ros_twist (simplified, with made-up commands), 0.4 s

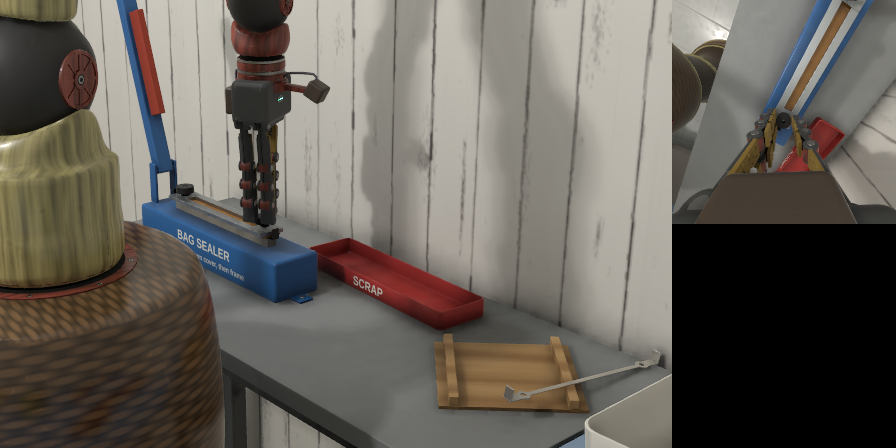R 418 237 115, 0 0 -100, 79 61 0, 24. Camera -273 -989 576, 52 79 -33, 84 -55 0

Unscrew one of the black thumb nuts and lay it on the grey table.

twist: {linear: {x: -0.002, y: 0.000, z: 0.001}, angular: {x: 0.00, y: 0.00, z: 2.04}}
gripper: {position: 0.019}
